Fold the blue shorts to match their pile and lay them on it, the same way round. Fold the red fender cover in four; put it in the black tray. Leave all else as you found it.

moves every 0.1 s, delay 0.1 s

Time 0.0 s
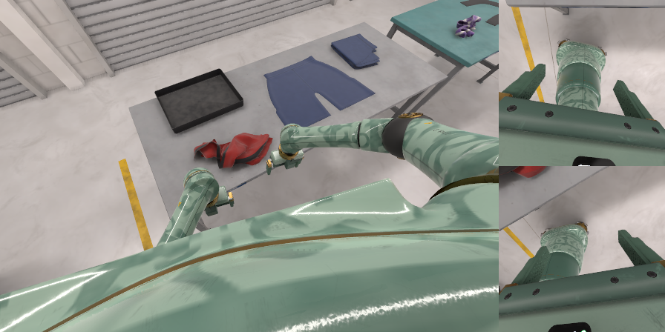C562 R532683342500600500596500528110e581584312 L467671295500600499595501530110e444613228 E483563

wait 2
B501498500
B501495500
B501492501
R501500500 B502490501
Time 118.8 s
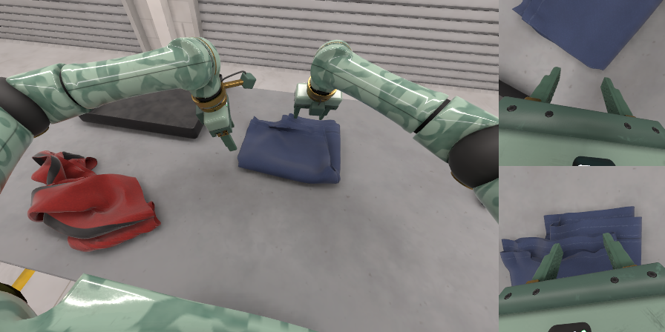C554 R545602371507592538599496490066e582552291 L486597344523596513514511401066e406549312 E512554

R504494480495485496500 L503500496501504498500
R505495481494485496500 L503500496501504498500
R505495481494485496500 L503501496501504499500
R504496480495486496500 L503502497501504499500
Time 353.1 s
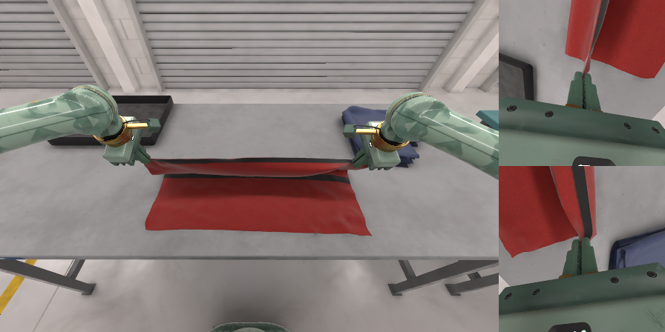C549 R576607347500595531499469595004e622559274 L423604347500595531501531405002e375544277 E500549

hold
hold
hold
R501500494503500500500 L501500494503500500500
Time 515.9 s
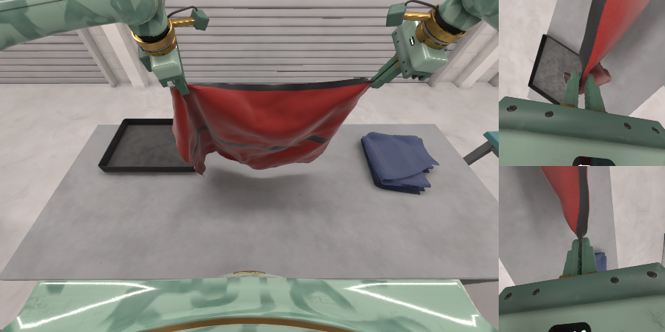C554 R576570361482592534499465594003e620543284 L458573359503594534527532409010e397525300 E500554

R515524482498500500500 L516530481498501498500
R515524483498500500500 L516529482498500498500
R514523483497500500500 L514528484498500498500
R512521484497500500500 L513527485498501498500
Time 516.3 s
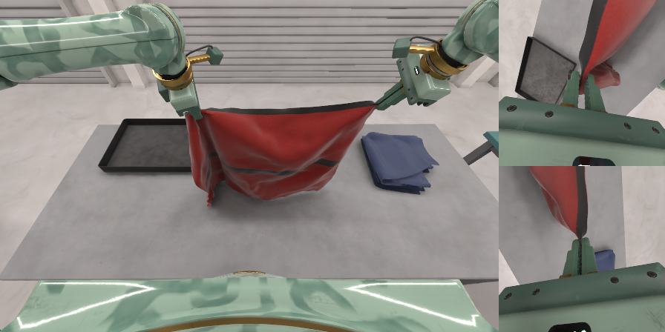C554 R582581354483593531499468595003e626547275 L465586352505595532527529408010e398531301 E500554

R511519485497500500500 L512526485497501497500
R511519486497500500500 L512526485497501497500
R511519486497500500500 L512526485497501498500
R511519485497500500500 L512525486497500498500
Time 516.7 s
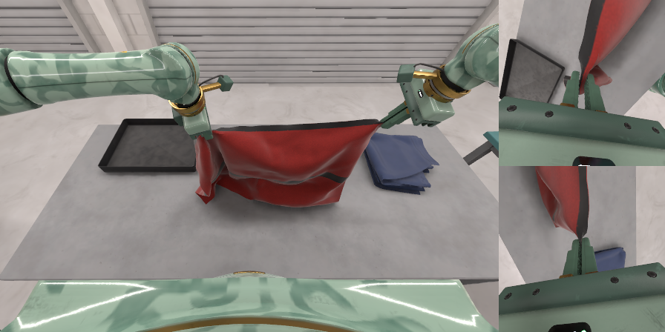C554 R587590348483595527498472596003e629548269 L470598346509596528527524407010e399538302 E500554

R511519485497500500500 L512525486497500498500
R510518485497500501500 L512526485497501498500
R510518485497500500500 L512526485498501498500
R510518485497500500500 L512525485498501497500
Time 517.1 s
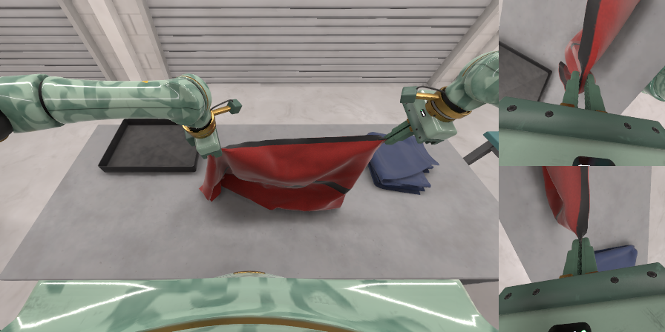C554 R592599341482596523499476597003e631549263 L476610340512597523527519406010e402545304 E500554

R510518486497500500500 L512525485497500497500
R511518486498500500500 L512525485497500498500
R511518486497500500500 L513525485497501498500
R510518485497500500500 L513525485497501498500
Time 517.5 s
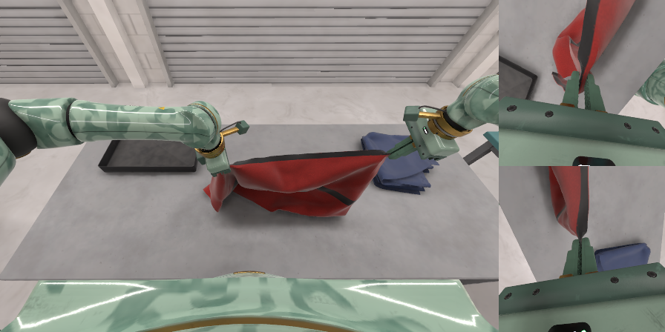C554 R597607335482597519498480598003e633549258 L481621334515597519527515405010e405553304 E500554

R510518485497500500500 L513525485497501497500
R510518486497500500500 L513525485498500497500
R510518486497501500500 L513525485498500497500
R509518486498500500500 L513524485497500497500
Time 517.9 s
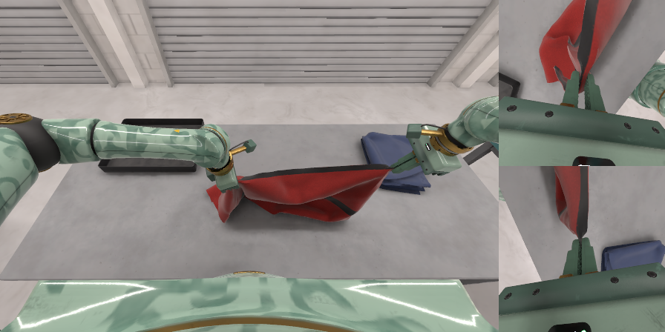C554 R601615329482597515498485599003e634548254 L487633327519597515527510404010e409561303 E500554

R509519486498500500500 L513524485497501497500
R509518486497500500500 L513524485498501497500
R508516487497500500500 L512522486498500497500
R507514489498500500500 L511519487498500498500
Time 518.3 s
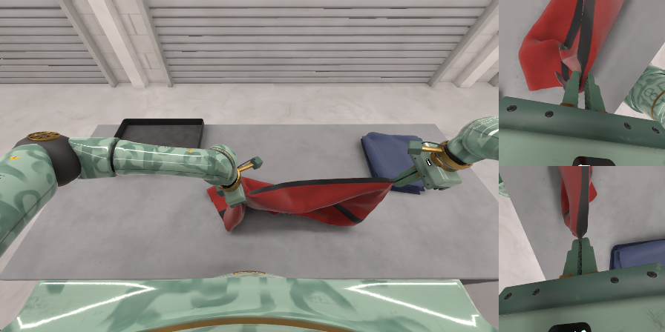C554 R605624323482598511499488599003e635548251 L493644321523597511526505404010e413569302 E500554

R506511492498500500500 L508515491498500498500
R504508493 L506511493
L503505496
R501500499
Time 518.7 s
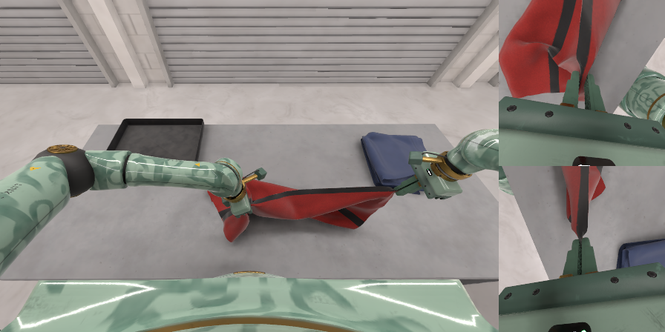C554 R608629320482598508499491600003e635548250 L497651317526596509527501404010e416574300 E500554

hold
hold
hold
hold
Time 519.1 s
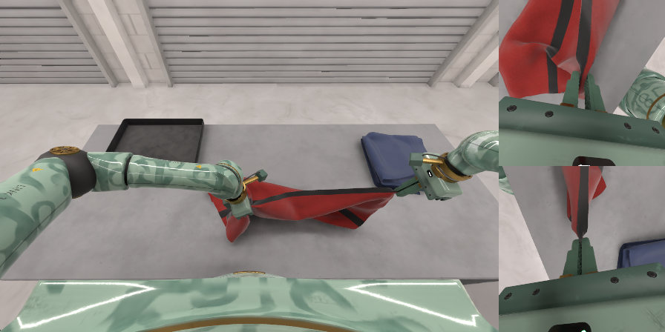C554 R608629319482598508499491600003e635548250 L497651316526596509527501404010e416575300 E500554

hold
hold
hold
hold
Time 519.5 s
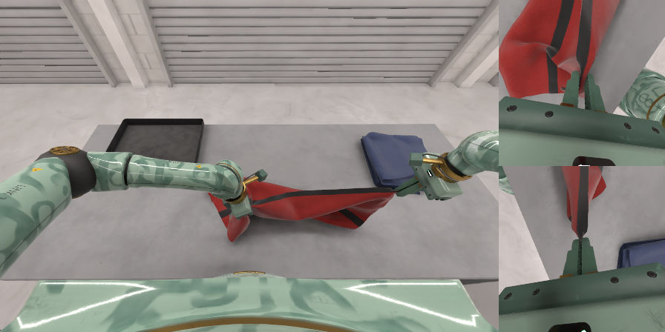C554 R608629320482598508499491600003e635548250 L497651316526596509527501404010e416575300 E500554

hold
hold
hold
hold
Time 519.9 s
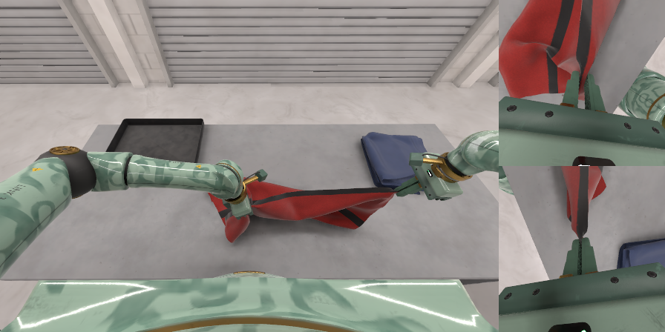C554 R608629320482598508499491600003e635548250 L497651316526596509527501404010e416575300 E500554

hold
hold
hold
hold
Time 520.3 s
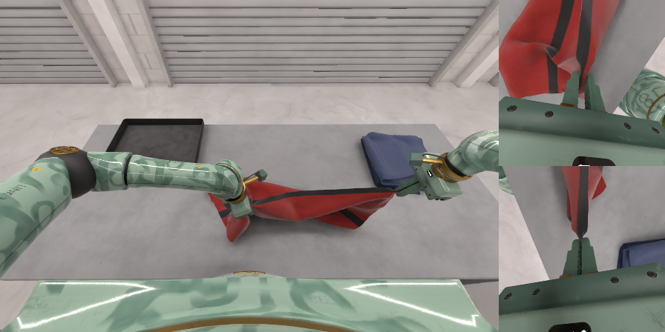C554 R608629320482598508499491600003e635548250 L497651316526596509527501404010e416575300 E500554

hold
hold
hold
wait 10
R501502497 L503503496500501499500
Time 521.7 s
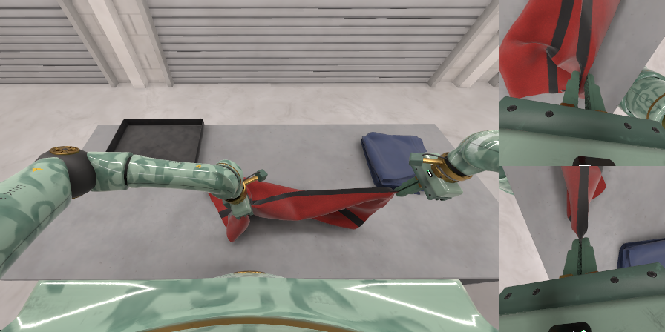C554 R608629320482598508499491600003e635548250 L497651316526596509527501404010e416575300 E500554

R503505494499500500500 L506507492
R506508491 L509511488501502499500
R508509489498500500500 L510514484501502498500
R508510488 L511515483501502498500
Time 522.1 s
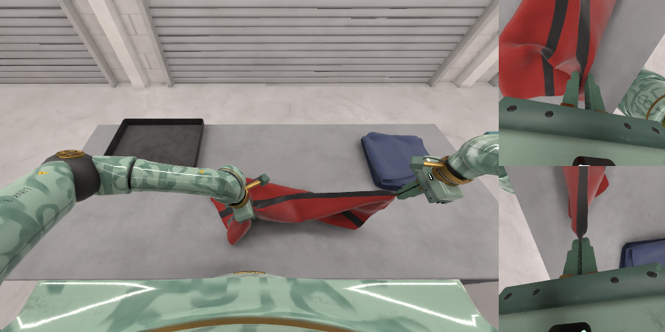C554 R610631317482598508499492600003e635548249 L500654313527596508525502403010e418577299 E500554

R508510488499500500500 L511515484501502498500
R508510488499500500500 L512515485501502498500
R509509488498500500500 L512515485501502498500
R510510488 L512515485500502497500
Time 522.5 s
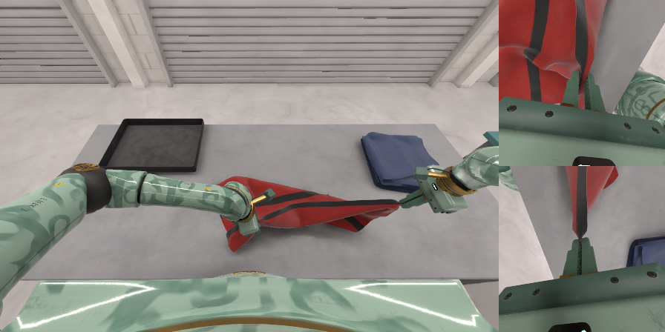C554 R613636312482598506498494600003e636547247 L505661307530595509522502402010e421583296 E500554

R510510488498500500500 L511516485500502496500e507511493
R509510488497500500500 L512516485501502496500
R510509488 L512516486501501496500
R509508489498500499500 L511515488500501496500
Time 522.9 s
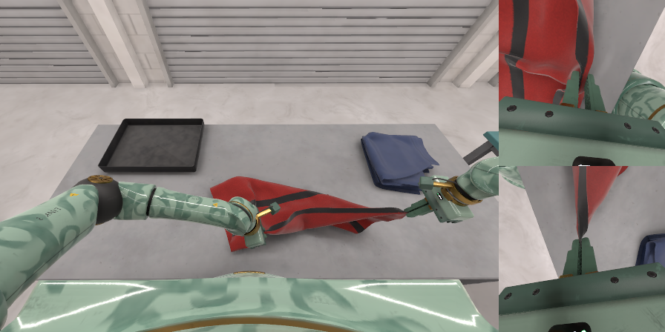C554 R618640307482598502499497600003e636547246 L510669300535593509519502402010e425589292 E500554

R508507490 L509513489500501496500
R507506492498500500500 L507511491501501497500
R505504494 L505508494501501498500
R502502496
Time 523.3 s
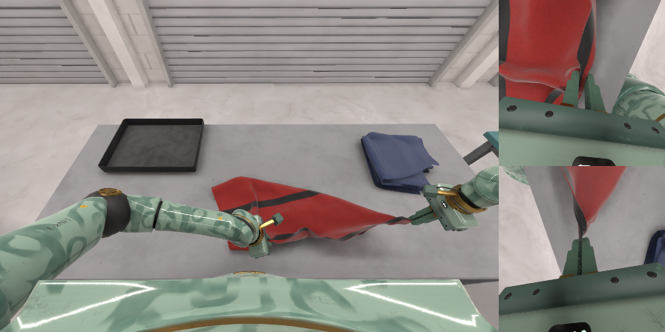C554 R622644303483599500499500600003e636547245 L514675296540591509518502402010e427594288 E500554

hold
hold
hold
hold
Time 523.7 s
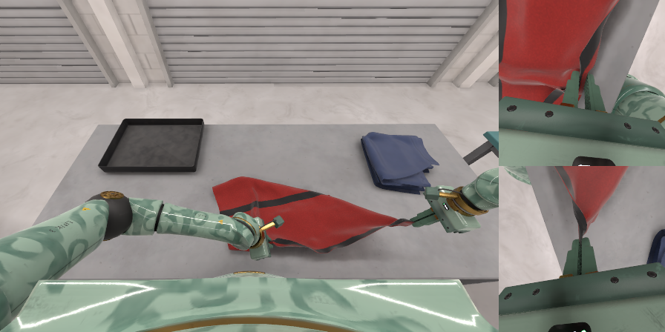C554 R622644302483598500499500600003e636547245 L515676295541591509517502402010e427595287 E500554

hold
hold
hold
hold
L500500499
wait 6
L501500498499497499500
L502500495498493499500
L504500493497489499500
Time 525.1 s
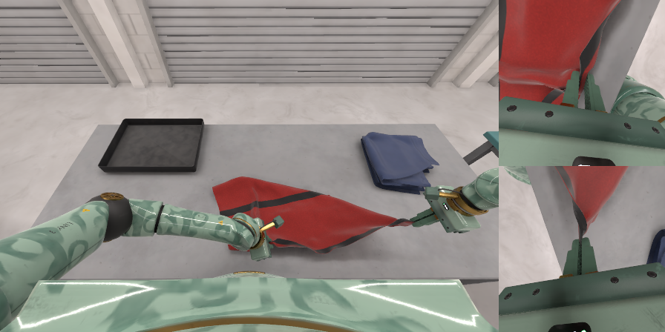C554 R622644302483598500499500600003e636547245 L515676294541591509520501402010e427595287 E500554

L505500492497486498500
L505501491497485498500
L505502491497485498500
L506501492497486498500
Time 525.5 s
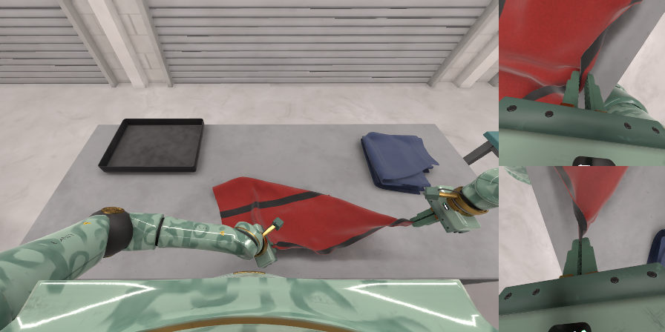C554 R622644302483598500499500600003e636547245 L517676291541590513540495409010e428600281 E500554

L505501492497486498500
L505502493496485497500
L505503494496485496500
L505503494496486497500e504508486
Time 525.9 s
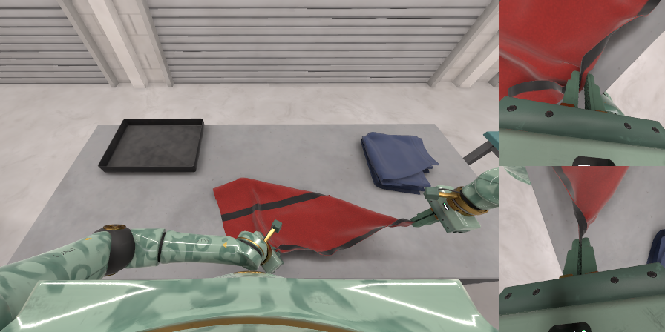C554 R622644302483598500499500600003e636547245 L520677288541590517559488420010e429605274 E500554

L505503494497486497500e505507487
R500500500 L505502495497487497500
L505502496497489497500
L503502497498491498500
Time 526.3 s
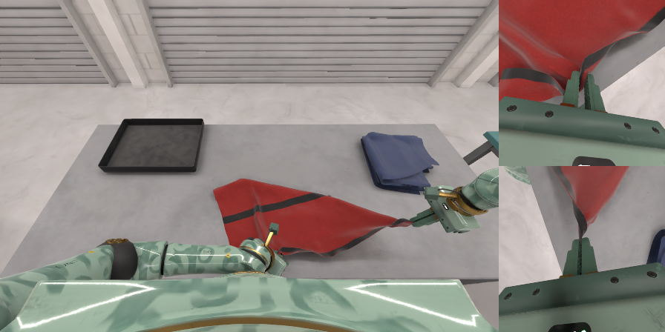C554 R622645302483598500499500600003e636547245 L522679285541589521573482434010e431608268 E500554

L502502498498493499500
hold
hold
hold
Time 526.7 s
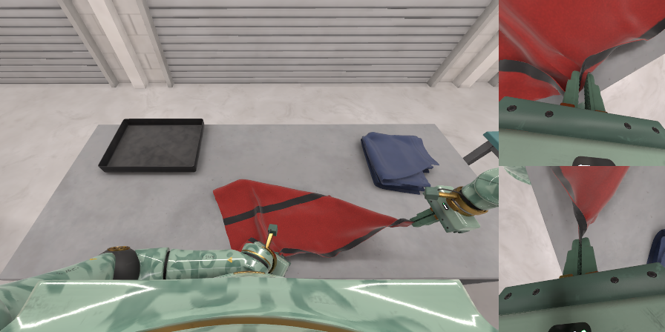C554 R622645302483598500499500600003e636547245 L523680285540589522578479441010e432610264 E500554

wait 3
L500499500501500499525
L500499500501500499535
hold
hold
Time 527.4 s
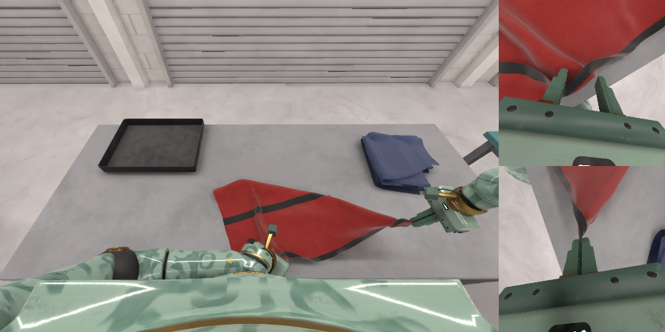C554 R622645302483598500499500600003e636547245 L523679285541588523578479441045e432610264 E500554

hold
L499498500
L495489499500501501500
L491479500500503503500
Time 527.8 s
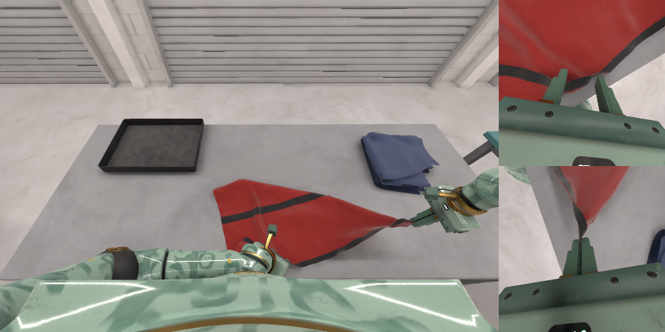C554 R622645302483598500499500600003e636547245 L522679285541588523578479441045e431610264 E500554

L485471502499506507500
L479466505499508510500
L472464508500509512500e485487522
L466466510500511512500
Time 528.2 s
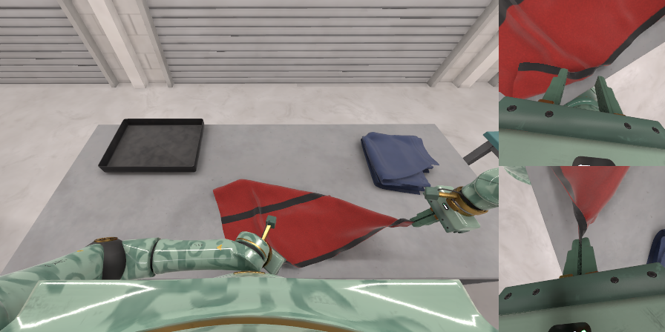C554 R622645302483598500499500600003e636547245 L515665286533593519574487434045e426607268 E500554

L462471511499512512500
L459476511498512512500
L456480511498512512500
L454483512497512511500
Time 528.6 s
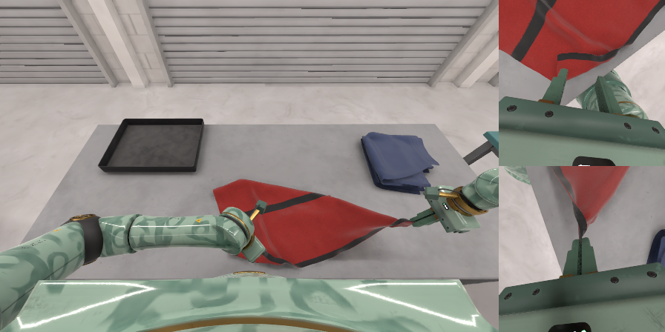C554 R622644302483598500499500600003e636547245 L498653290519597513562498422045e417600277 E500554

L453487512497513511500
L454491511497513511500
L458494509496513510500
L464497507495514508500
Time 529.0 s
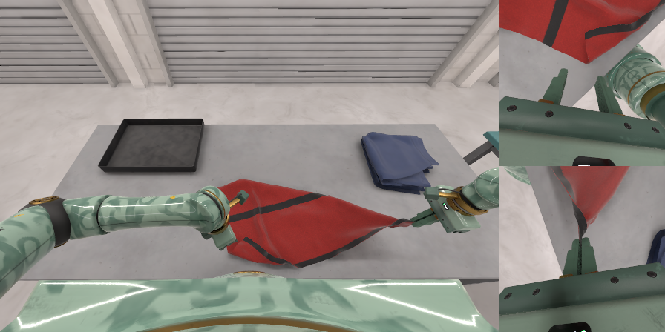C554 R622644302483598500499500600003e636547245 L478648295506600506546503411045e405590282 E500554

L472499505496513505500
L480500503498511502500
L490499502499506501500
L497499500
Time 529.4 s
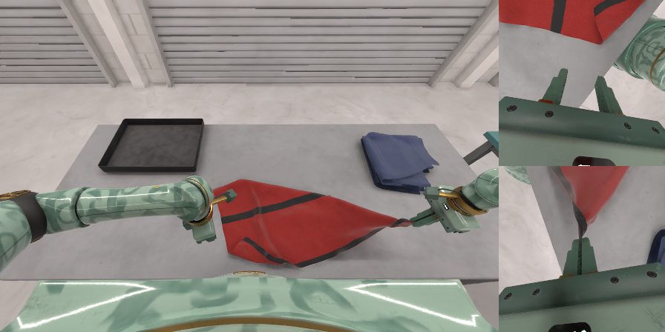C554 R622644302483598500499500600003e636547245 L467647297501600501530500404045e397584282 E500554

hold
L500500500500500500500
hold
hold
R500500500 L500501499
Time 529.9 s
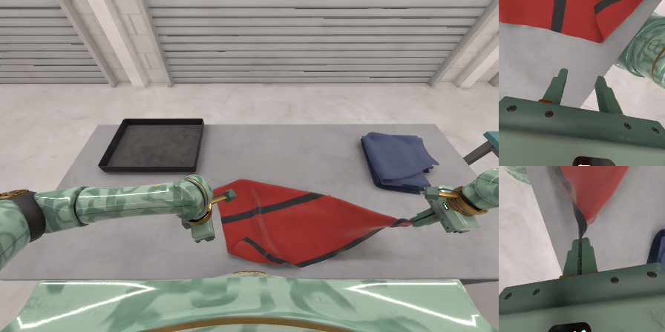C554 R622644302483598500499500600003e636547245 L467647297500600500529500404045e397584282 E500554

R500505500e500505500 L500505499e500502503
R500513499e500514500 L500513500e500507507
R500520499e500521499 L499520500e500514507
R500524500e500524500 L500524500e500518506
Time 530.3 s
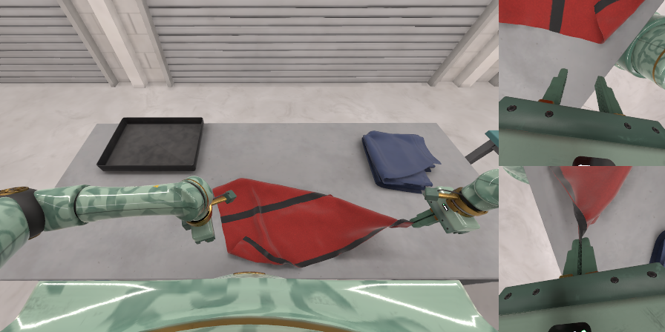C554 R622645302483598499498500600003e636546245 L467648297500600500529500404045e397582283 E500554

R500525500e500524501 L500525500e500518506
R500521500e500521500 L500521500e500517506
R500514500e501516499 L499514500e499514507
Re501507499 Le499506506
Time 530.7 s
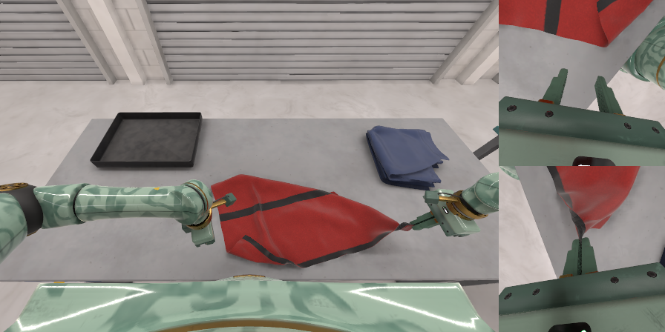C554 R622646300483599499498500600003e636547243 L467648295500600500529500404045e397580284 E500554

hold
hold
L500501499
hold
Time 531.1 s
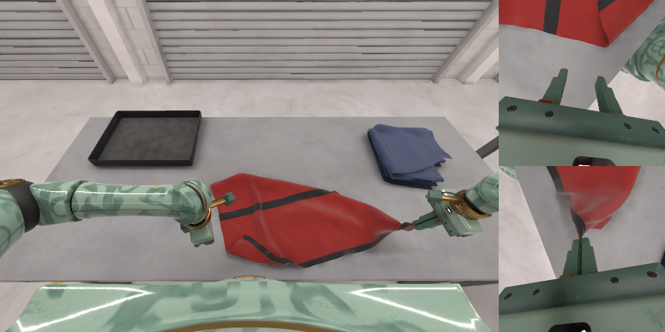C554 R622644300483599500498500600003e636547243 L467647295500600501529500404045e396580285 E500554

hold
hold
L508501505500501500500
L516503511500502500500
L524506517500502500500
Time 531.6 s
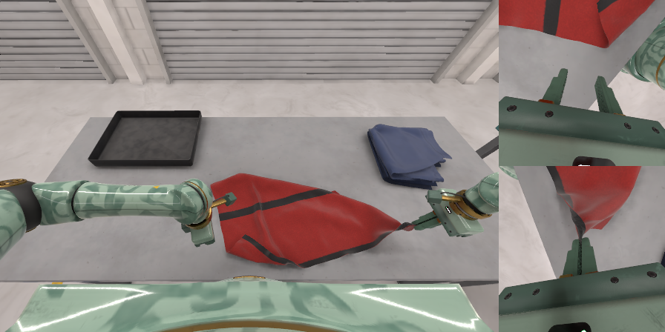C554 R622644300483599500498500600003e636547243 L469647296500600500529500404045e398580286 E500554

L528509520500503500500
L528513520500503500500
L525516518500503500500
L523518516500503500500
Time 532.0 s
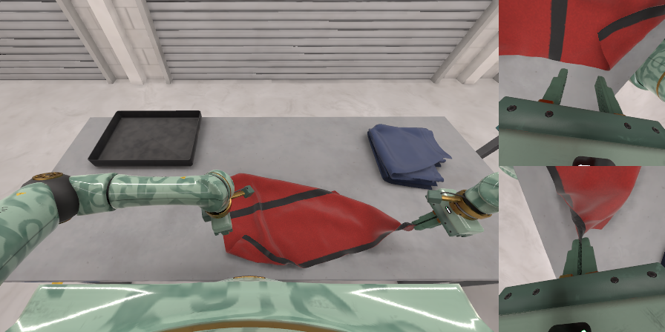C554 R622644300483599499498500600003e636547243 L479651304500600500525500403045e410583291 E500554

L521519515500503500500
L519522515501503500500
L516524513
L511526509501502500500
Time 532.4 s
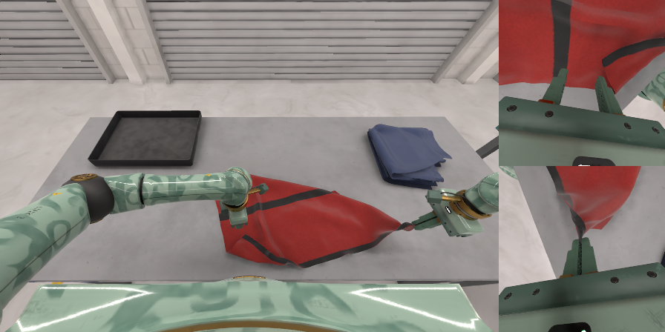C554 R622644300483599500498500600003e636547243 L489660311499600499520499402045e422587292 E500554

L506526505
L502522502
L501515500500500499500
L500508500
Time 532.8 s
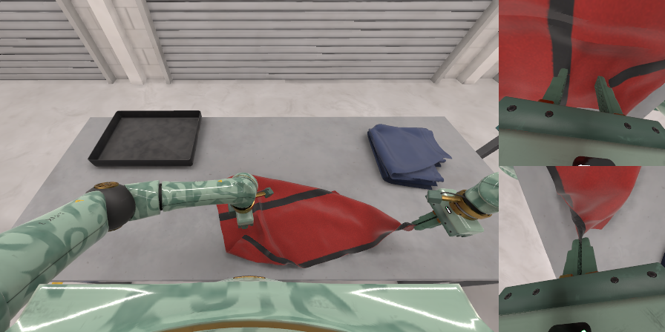C554 R622644300483599500498500600003e636547243 L492671314499600500519500402045e429591290 E500554

hold
hold
hold
hold
L499501500
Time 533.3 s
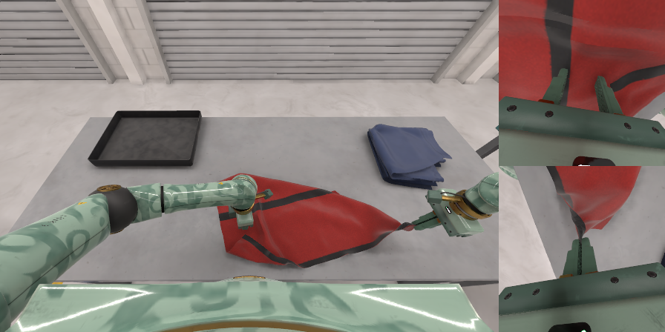C554 R622644300483599499498500600003e636547243 L492673314500600500519500402045e430592290 E500554

hold
L500501499
L500501499
L500502500
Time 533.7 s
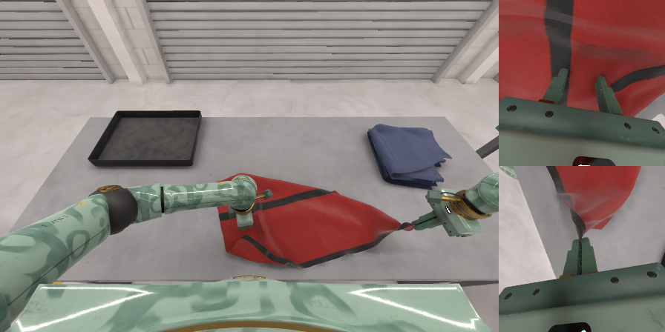C554 R622644300483599499498500600003e636547243 L492674314500600499519500402045e430592289 E500554

L499502503
L498501509
L496501513
L496501515
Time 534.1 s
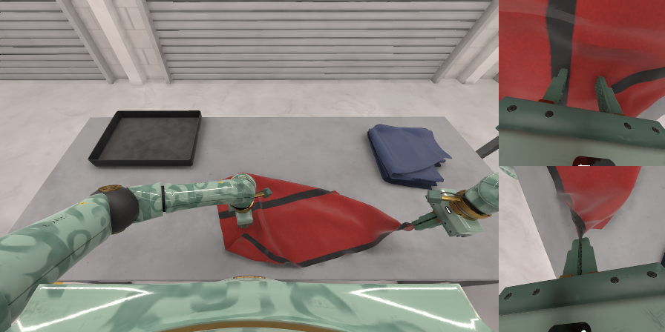C554 R622644300483599500498500600003e636547243 L492674316500600500519500402045e430592290 E500554

L496501515
L496501514
L495501514
L495501515
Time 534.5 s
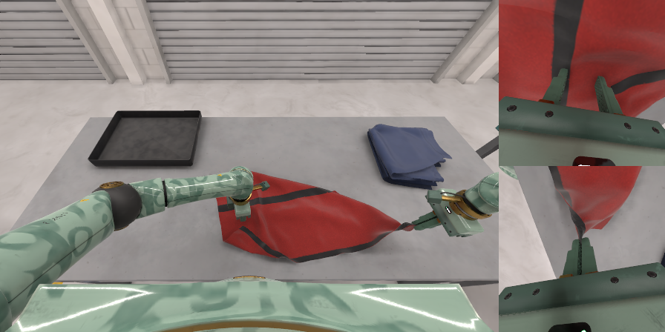C554 R622644300483599500498500600003e636547243 L490674322500600500519500402045e432591291 E500554

L495501515
L496501515
L496501515
L496501514
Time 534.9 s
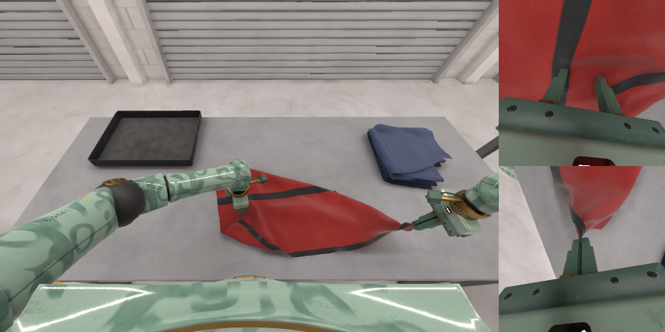C554 R622644300483599500498500600003e636547243 L488674329500600499519499402045e433590292 E500554

L495501514
L495501514
L496501515
L496501515
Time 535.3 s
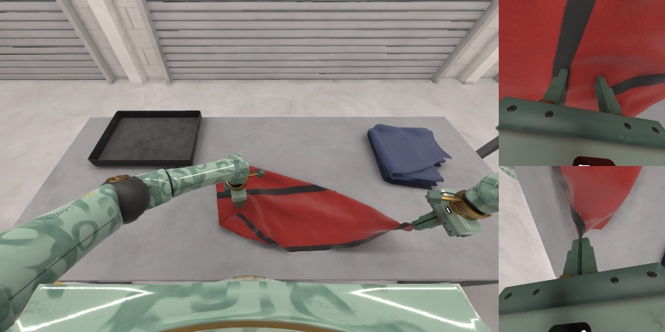C554 R622644300483599500498500600003e636547243 L487674335500600499518499402045e436589293 E500554

L496501511
L498501505
hold
L499501500
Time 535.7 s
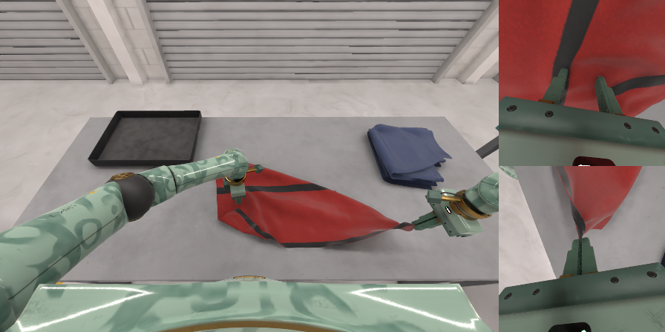C554 R622644300483599500498500600003e636547243 L486674339500600500519500402045e439588294 E500554

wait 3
L501499498
L504497495
L508497489
L509499485501500500500
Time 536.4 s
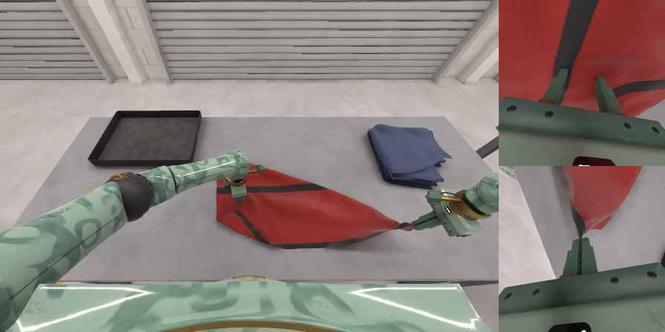C554 R622644300483599499498500600003e636547243 L487674337500600500519500402045e438588294 E500554

L508500482
L506500481
L501500482500501500500
L497500482499502500500
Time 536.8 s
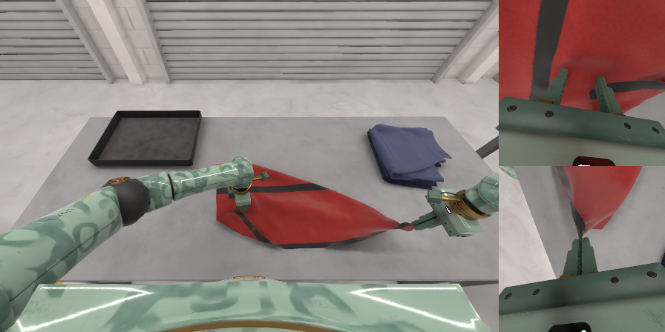C554 R622644300483599499498500600003e636547243 L490674329500600501518501402045e436589293 E500554

L495500482499502500500
L494500481500503500500
L494500481500503500500
L494500481500503500500
